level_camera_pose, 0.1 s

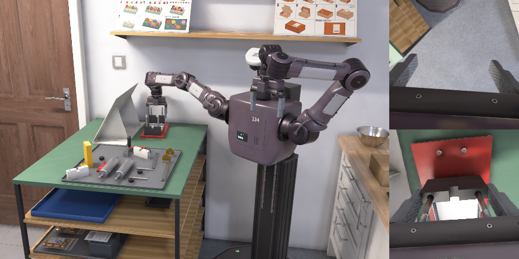R -222 699 2279, 0 100 0, 100 0 -6, 96. L 272 395 1376, 0 100 0, 70 0 -72, 110. Base. Camera 779, 1 33 95, 100 -2 0
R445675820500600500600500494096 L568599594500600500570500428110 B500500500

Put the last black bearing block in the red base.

R445678820500600500600500494086
